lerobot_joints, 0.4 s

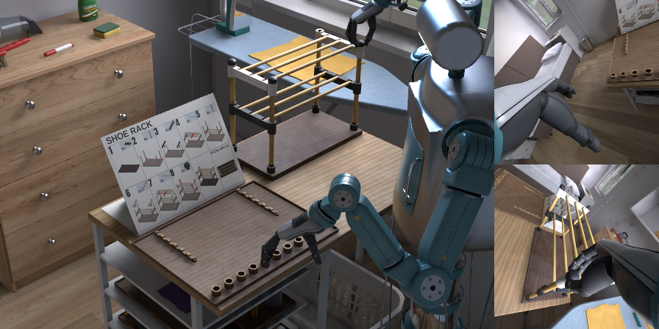R joints 77 127 -75 78 131 -72 -60, 168 -690 350, 1 -1 -100, 99 15 1, 17, tips 15 30 124, 24 61 126, 5 62 125. L joints 22 28 3 127 28 -106 15, 443 312 234, 0 0 -100, -100 0 0, 96, tips 15 12 123, 21 -106 124, 4 -106 125. Torso joints 390. Base. Camera 556 1741 1362, -1 -85 -52, -100 1 0
{"right_j1.pos": 77.2, "right_j2.pos": 126.7, "right_j3.pos": -75.2, "right_j4.pos": 78.3, "right_j5.pos": 131.1, "right_j6.pos": -72.2, "right_j7.pos": -59.8, "right_grip.pos": 18, "right_thumb_x.pos": 15.3, "right_thumb_y.pos": 29.5, "right_thumb_z.pos": 124.1, "right_index_x.pos": 24.1, "right_index_y.pos": 61.5, "right_index_z.pos": 125.9, "right_middle_x.pos": 5.5, "right_middle_y.pos": 61.8, "right_middle_z.pos": 124.8, "left_j1.pos": 22.1, "left_j2.pos": 27.8, "left_j3.pos": 3.1, "left_j4.pos": 127.5, "left_j5.pos": 28.4, "left_j6.pos": -105.8, "left_j7.pos": 14.8, "left_grip.pos": 100, "left_thumb_x.pos": 15.2, "left_thumb_y.pos": 12.0, "left_thumb_z.pos": 123.1, "left_index_x.pos": 21.2, "left_index_y.pos": -105.7, "left_index_z.pos": 124.2, "left_middle_x.pos": 4.1, "left_middle_y.pos": -106.2, "left_middle_z.pos": 125.3, "t1.pos": 389.9, "forward.pos": 0.0, "left.pos": 0.0, "turn_left.pos": 0.0}

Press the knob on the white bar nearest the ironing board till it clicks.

{"right_j1.pos": 77.1, "right_j2.pos": 126.5, "right_j3.pos": -74.9, "right_j4.pos": 78.0, "right_j5.pos": 130.9, "right_j6.pos": -72.7, "right_j7.pos": -59.4, "right_grip.pos": 2, "right_thumb_x.pos": 18.6, "right_thumb_y.pos": 55.6, "right_thumb_z.pos": 114.5, "right_index_x.pos": 21.1, "right_index_y.pos": 45.6, "right_index_z.pos": 120.0, "right_middle_x.pos": 5.4, "right_middle_y.pos": 51.1, "right_middle_z.pos": 120.8, "left_j1.pos": 22.2, "left_j2.pos": 27.8, "left_j3.pos": 3.2, "left_j4.pos": 127.5, "left_j5.pos": 28.5, "left_j6.pos": -105.9, "left_j7.pos": 14.8, "left_grip.pos": 100, "left_thumb_x.pos": 15.2, "left_thumb_y.pos": 12.0, "left_thumb_z.pos": 123.1, "left_index_x.pos": 21.2, "left_index_y.pos": -105.7, "left_index_z.pos": 124.2, "left_middle_x.pos": 4.1, "left_middle_y.pos": -106.2, "left_middle_z.pos": 125.3, "t1.pos": 389.4, "forward.pos": -0.1, "left.pos": 0.0, "turn_left.pos": 0.0}
